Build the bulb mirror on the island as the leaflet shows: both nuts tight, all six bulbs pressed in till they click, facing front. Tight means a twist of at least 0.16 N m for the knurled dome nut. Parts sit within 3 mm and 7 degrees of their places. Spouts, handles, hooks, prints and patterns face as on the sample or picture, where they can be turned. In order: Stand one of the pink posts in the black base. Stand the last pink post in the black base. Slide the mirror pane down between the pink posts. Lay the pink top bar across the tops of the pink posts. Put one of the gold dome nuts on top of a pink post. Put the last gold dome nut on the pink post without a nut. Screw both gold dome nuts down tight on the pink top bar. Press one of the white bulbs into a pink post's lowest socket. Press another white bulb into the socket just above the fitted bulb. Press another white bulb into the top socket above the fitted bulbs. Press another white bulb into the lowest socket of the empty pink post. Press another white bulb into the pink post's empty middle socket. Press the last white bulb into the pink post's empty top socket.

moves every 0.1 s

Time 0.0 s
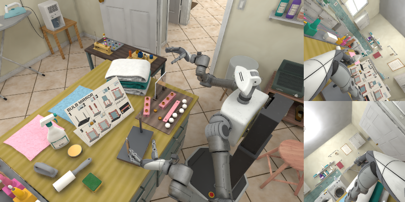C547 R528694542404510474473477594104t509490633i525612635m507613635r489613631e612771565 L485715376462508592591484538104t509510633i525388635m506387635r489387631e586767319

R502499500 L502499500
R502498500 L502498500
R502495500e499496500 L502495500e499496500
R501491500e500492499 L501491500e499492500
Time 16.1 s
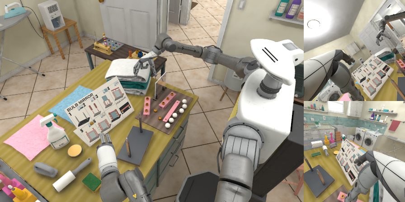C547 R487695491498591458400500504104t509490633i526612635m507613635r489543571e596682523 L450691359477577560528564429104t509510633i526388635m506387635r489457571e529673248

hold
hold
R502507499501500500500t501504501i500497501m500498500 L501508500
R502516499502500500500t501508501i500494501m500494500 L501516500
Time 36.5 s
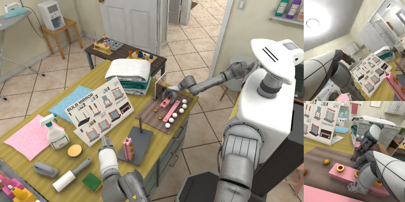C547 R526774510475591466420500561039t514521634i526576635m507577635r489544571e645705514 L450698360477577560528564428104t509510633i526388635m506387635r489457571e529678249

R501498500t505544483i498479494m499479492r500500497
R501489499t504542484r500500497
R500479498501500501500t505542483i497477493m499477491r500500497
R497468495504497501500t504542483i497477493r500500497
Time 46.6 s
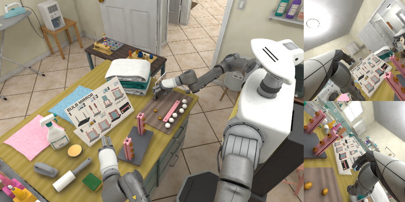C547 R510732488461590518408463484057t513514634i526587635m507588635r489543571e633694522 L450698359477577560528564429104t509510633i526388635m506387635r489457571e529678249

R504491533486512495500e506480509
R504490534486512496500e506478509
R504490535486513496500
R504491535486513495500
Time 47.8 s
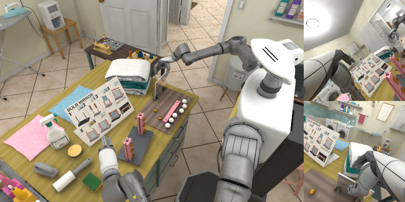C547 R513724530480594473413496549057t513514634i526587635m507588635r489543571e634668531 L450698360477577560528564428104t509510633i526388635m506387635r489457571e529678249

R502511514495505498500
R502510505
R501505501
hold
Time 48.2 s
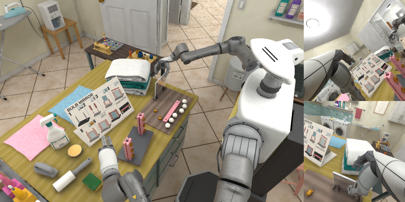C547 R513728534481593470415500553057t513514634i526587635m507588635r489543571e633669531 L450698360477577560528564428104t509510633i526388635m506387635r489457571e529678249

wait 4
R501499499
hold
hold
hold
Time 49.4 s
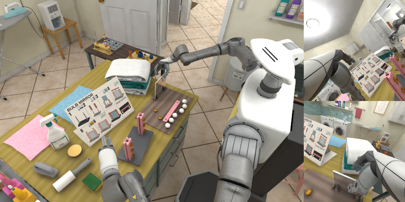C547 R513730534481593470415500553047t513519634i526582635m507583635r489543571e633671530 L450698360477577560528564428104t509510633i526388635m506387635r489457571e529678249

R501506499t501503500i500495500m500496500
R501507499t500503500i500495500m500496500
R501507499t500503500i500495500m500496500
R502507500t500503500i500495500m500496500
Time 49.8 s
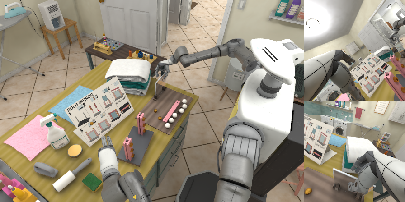C547 R513733534481593470415500553038t514523634i526575635m507577635r489543571e633673530 L450698360477577560528564428104t509510633i526388635m506387635r489457571e529678249

R502508500t500503500i500495500m500496500
R502508500t500503500i500495500m500496500
R501508499t501503500i500495500m500496500
R501507499499500500500t501503500i500495500m500496500
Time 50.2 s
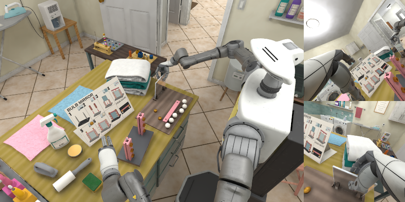C547 R513737534481593470415500553028t515526634i526569636m507572635r489543571e633675529 L450698360477577560528564428104t509510633i526388635m506387635r489457571e529678249

R501506499t501503500i500495500m500496500
R501505500t500503500i500495500m500496500
R502505500t501503501i500495500m500496501
R502504500t501503501i500494500m500496501
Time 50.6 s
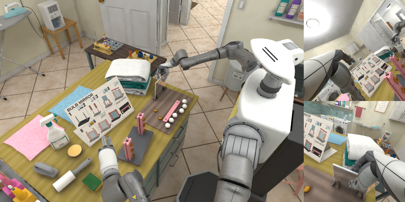C547 R514740534481593469415500553019t515530634i526562636m507567636r489543571e633677529 L450698360477577560528564428104t509510633i526388635m506387635r489457571e529678249

R501503500t501504500i500494500m500495500
Rt501506500i500494500m500494500
Rt501506500i500495500m500494500
Rt501505500i500499499m500494499
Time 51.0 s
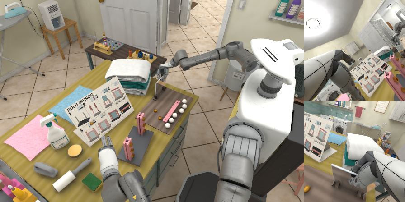C547 R513740534481593469415500553006t516536634i526557636m507560636r489543571e632677529 L450698360477577560528564429104t509510633i526388635m506387635r489457571e529678249

Rt501505500m500494499
Rt501505500
Rt500503499i499496499m500499499
Rt501508497i498493499m500497498r500500499
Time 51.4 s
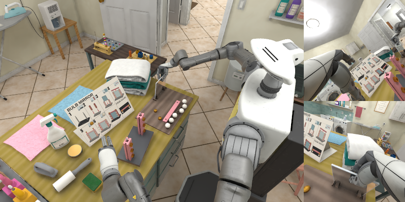C547 R513740534481593469415500553003t516538635i526557636m507558635r489543571e632677529 L450698360477577560528564429104t509510633i526388635m506387635r489457571e529678249

R501498499t501513495i498491497m500494496r500500497e499497501
R502490499t501514495e500492502
R502480499t501511496i498493497m499495497r500500497e501488503
R501468500t501512496r500500497e502483504
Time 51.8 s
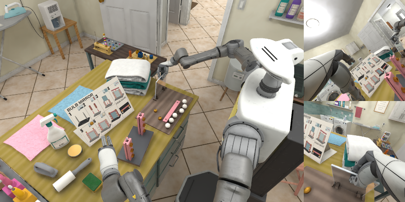C547 R514735534481593469415500553001t517539634i526556636m507557635r489543567e633674530 L450698360477577560528564428104t509510633i526388635m506387635r489457571e529678249

R501462497t501513495m499495497r500500497e500479505
R499459491t501513496m500495498r500501497e500480504
R496461481500499500500t501513496r500501497e497485503
R492466468500498500500t501513496r500501497e490489503
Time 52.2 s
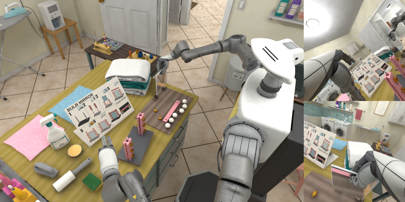C547 R512719528481593469415500552001t517539634i526556636m507557635r489544563e634667531 L450698360477577560528564428104t509510633i526388635m506387635r489457571e529678249

R489472456t501513496i498492497m499494497r500501498
R488474451500497500500t500513496r500501498
R488474449499497500500t500513496r500502499
R488474450499497500500t500513496
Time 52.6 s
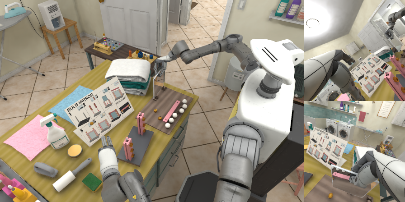C547 R507709508482593468413500550001t517539634i526556636m506557635r489546561e627666532 L450698360477577560528564428104t509510633i526388635m506387635r489457571e529678249

R488474450499497500500t500513496i498493497
R489475451500497499500t500513496
R489475451500497499500t500513495
R488475451t500513495e462497496
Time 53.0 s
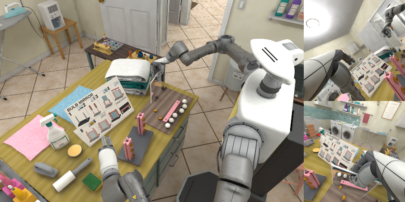C547 R502699487484593468411501546001t517539634i526556636m506557635r489547561e615667531 L450698360477577560528564428104t509510633i526388635m506387635r489457571e529678249

R488475450499498500500t500513496e459496494
R488475450499497500500t500512496e457496492
R488476450499497500500t500513496e456496490
R486477451500497500500t500513496
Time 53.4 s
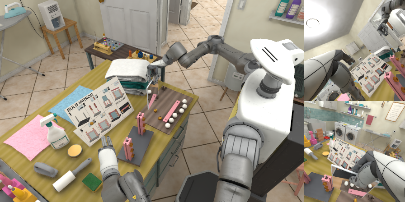C547 R496689466485593467410501543001t517539634i526556635m506557635r489547561e597665528 L450698359477577560528564428104t509510633i526388635m506387635r489457571e529678249

R485479451500497500500t500513496
R483481450500497500500t500513496
R481483451499497500500t500513496
R478487451499497500500t499513496
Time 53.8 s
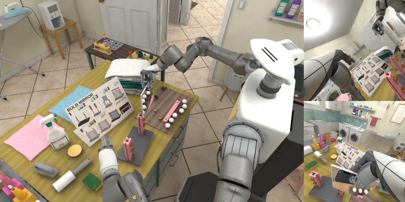C547 R488682444487593466408502539001t517539634i526556635m506557635r489547561e576663519 L450699359477577560528564428104t509510633i526388635m506387635r489457571e529678249

R476492452500497500500t499513496e453493469
R473497453500497500500t499513496e456495467
R471501456t499513496e460499465
R473506461499498500500t499513496e467503467
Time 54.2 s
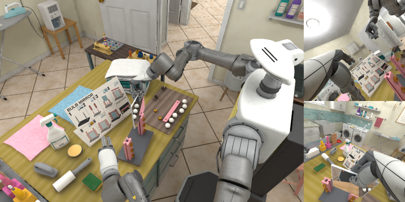C547 R476682424490593466407503536001t517539634i526556635m506557635r489547561e557661504 L450699359477577560528564428104t509510633i526388635m506387635r489457571e529678249

R477511467499498501500t499513496e475506472
R487514480t499513495
R495513492t499513495
R501508500t499513496
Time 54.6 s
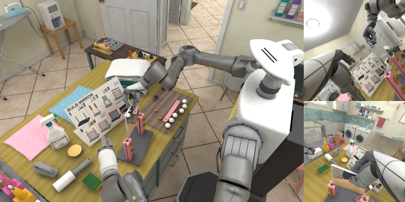C547 R470688416490593465406503534001t517539634i526556635m506557635r489547561e551663496 L450699359477577560528564429104t509510633i526388635m506387635r489457571e529678249

Rt499513496
Rt499513496
Rt499513495
R501499501t499513495
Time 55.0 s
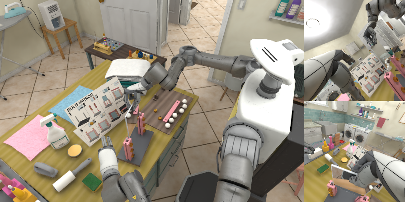C547 R471688416490593465406502534001t517539634i526556635m506557635r489547561e551664496 L450699359477577560528564429104t509510633i526388635m506387635r489457571e529678249

R501502502501501500500t498513496
R501505503t498513496
R502506502501501501500t498513496
R502506502t498513495
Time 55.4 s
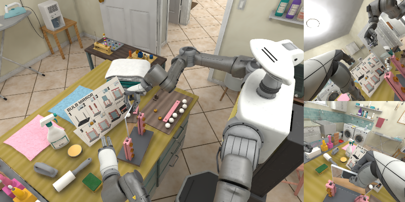C547 R470691417489594466407501536001t517539634i526556635m506557635r489547561e551666496 L450699359477577560528564429104t509510633i526388635m506387635r489457571e529678249

R502505501t498513495i499494498
R502504501t498513496
R502502500t498513496
Rt498512496
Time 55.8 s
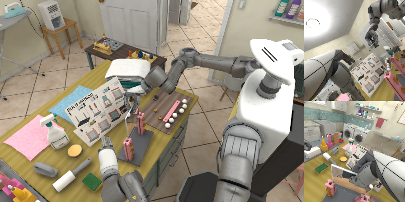C547 R470693417488594467407501536001t517539634i526556636m506557635r489547561e551667496 L450699359477577560528564429104t509510633i526388635m506387635r489457571e529678249

Rt498513496
Rt498513495
Rt498513495
Rt498513495
R502498501t498512496
R503498502t498512496
Rt498513496
Rt498513496
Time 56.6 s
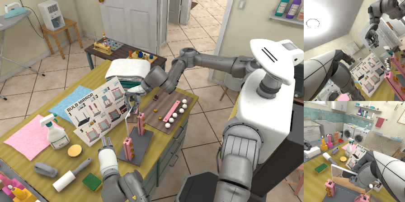C547 R471693417488594467407501536001t517539634i526556636m506557635r489547561e552668496 L450699359477577560528564429104t509510633i526388635m506387635r489457571e529678249

Rt498513496
Rt498513496
R502502500t497513495
R502509500t497513495
R502519500t497513495
R502526501t497512496
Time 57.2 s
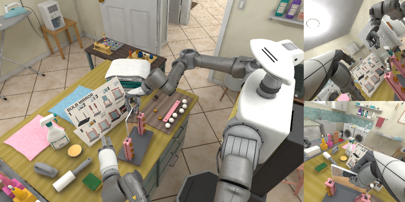C547 R470698417488594467407501536001t517539634i526556636m506557635r489547561e552671496 L450699359477577560528564429104t509510633i526388635m506387635r489457571e529678249

R502532501t497512496
R502535501t497513496e505519497
R502537500t497513496
R502537500t497513495
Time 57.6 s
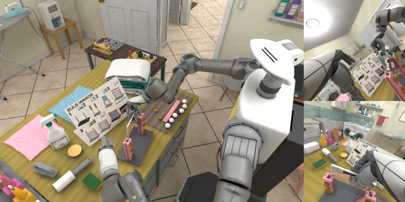C547 R470713417489594467407501536001t517539634i526556636m506557635r489547561e555679495 L450698359477577560528564429104t509510633i526388635m506387635r489457571e529678249

R502537500500500500500t497513495
R502537501t497513495
R502533501t497513496e506518495
R502528501t497513496e505514496
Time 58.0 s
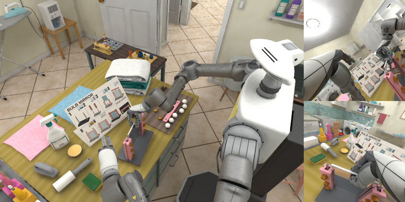C547 R471729417489594467407502536001t517539634i526556636m506557635r489547561e559689493 L450699359477577560528564429104t509510633i526388635m506387635r489457571e529678249

R502520500t497513496e503511495
R502514500t497513495e502508496
R502506501t497513495
R502501501t497513495
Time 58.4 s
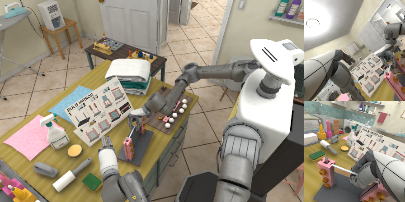C547 R471736417489594467407501536001t517539634i526556636m506557635r489547561e560693492 L450699359477577560528564429104t509510633i526388635m506387635r489457571e529678249

Rt497512496
Rt497512496
Rt497512496
Rt498506498i499497499m500497499
Rt500501500i500501500m500500501
R501498501t500499500m500501500
Ri500501500
R502493501i500501500m500501499
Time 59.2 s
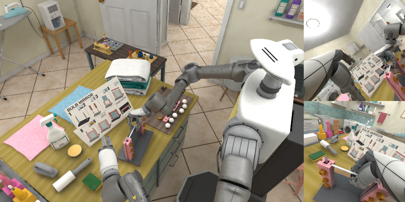C547 R471736417489594467407502536005t516537634i526558636m506558635r489547561e560693492 L450699359477577560528564429104t509510633i526388635m506387635r489457571e529678249

R503485503t500499500i500501500m500502500
R509477505t499495500i500505500m500505500
R519471508501501500500t499492500i500511500m500510500r500498505
R532474510503501499500t498490500i499514500m500512500r500497507e508485518
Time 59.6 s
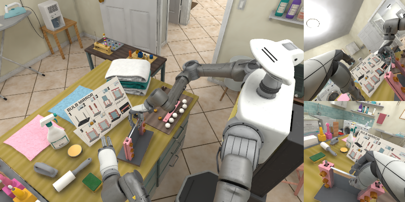C547 R474727420488594467407501536015t516533634i526563636m507565635r489546562e561689496 L450699359477577560528564429104t509510633i526388635m506387635r489457571e529678249

R544482510503502498500t498489500i499514500m500513500r500497507e513489520
R552491512504502498500t498489500i499512500m500512500r500499505
R554496515504502497500t499491500i500509500m500509500r500500504
R550502520505502497500t499496500
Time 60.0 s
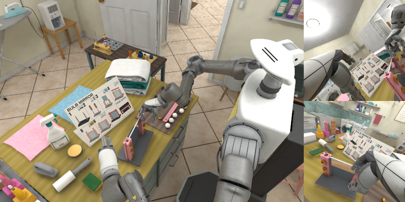C547 R494722425489596472408501539044t513519634i525580636m507580635r489543570e569687505 L450698359477577560528564429104t509510633i526388635m506387635r489457571e529678249

R546508527506502497500e529499522
R541515533506502496500t500502500e533498523
R536519537505503496500e536499522
R531523539505503497500e538500520
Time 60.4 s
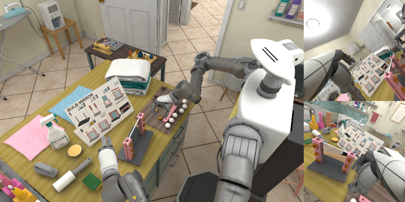C547 R510728439492598480410501543046t513520634i526582636m507582635r489544571e583687514 L450699359477577560528564429104t509510633i526388635m506387635r489457571e529678249

R527525541505503497500e539500518
R524526541505502497500e538498515
R521528542506502497500e537497514
R520528542506503498500e535497511
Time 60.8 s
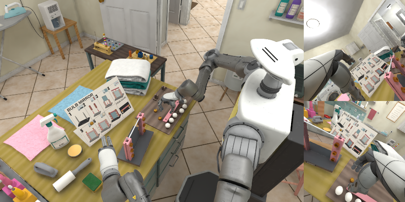C547 R520739456495599488411501546046t514520634i526582636m507582635r489544571e600687522 L450698359477577560528564429104t509510633i526388635m506387635r489457571e529678249

R519528542505503498500e534496510
R519528542505503498500e532496508
R518528542505502498500e530496506
R517529538504502498500e526498504
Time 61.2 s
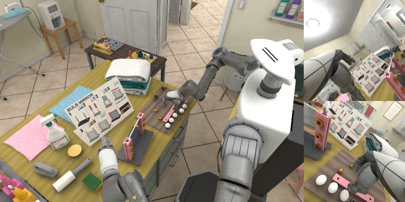C547 R527751475498600496413500549046t514520634i526582636m507582635r489544571e614685526 L450698359477577560528564429104t509510633i526388635m506387635r489457571e529678249

R515531532504502498500e520502501
R511528522503502499500
R505521511
R502513504
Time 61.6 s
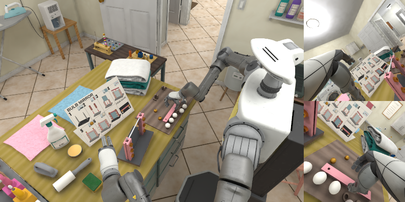C547 R532763485500600499414500551046t514520634i526582636m507582635r489544571e620687525 L450698360477577560528564428104t509510633i526388635m506387635r489457571e529678249

R501505501
hold
hold
hold
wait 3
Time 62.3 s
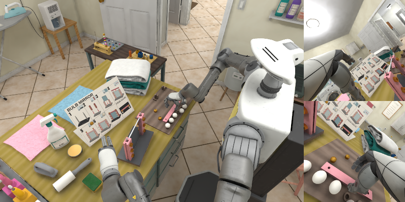C547 R531764485500600500414500552046t514520634i526582636m507582635r489544571e621688525 L450698359477577560528564429104t509510633i526388635m506387635r489457571e529678249

R500499499
hold
R501500500
hold
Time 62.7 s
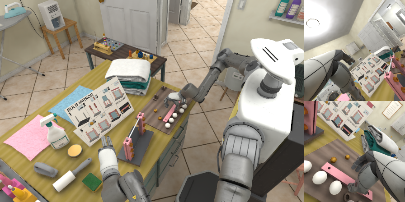C547 R531765485500600500414500552046t514520634i526582636m507582635r489544571e620688525 L450698359477577560528564429104t509510633i526388635m506387635r489457571e529678249

Rt500502500i500497500m500499500
R502506501t501505500i500494500m500495500
R502514501i500494500
R502519500t501504500i500494500m500495500
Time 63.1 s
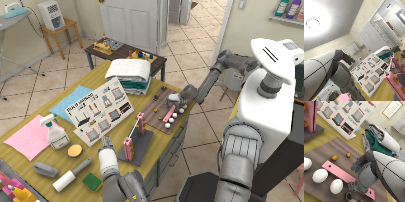C547 R531768485500600500414500552036t514524634i526576636m507577635r489544571e621690524 L450698359477577560528564429104t509510633i526388635m506387635r489457571e529678249

R502519500t501504500i500494500m500495500e497509496
R503518501501500500500i500493499m500495500e497507497
R502514501t501504500i500493499m500495500e498507496
R502508500t501504500i500499500m500495500e500505497
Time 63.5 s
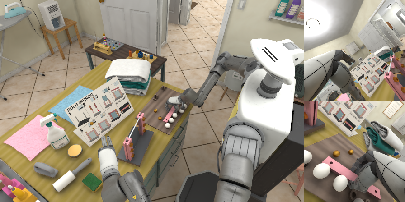C547 R532775485500600500414500552027t515527634i526570635m507571635r489544571e620693522 L450698359477577560528564429104t509510633i526388635m506387635r489457571e529678249

Rt500499500m500495500e500502499
Rt501509498i499496499m500497499
Rt503526492i498487496m500490495r500500497
R501499501t505541484i497480493m499483492
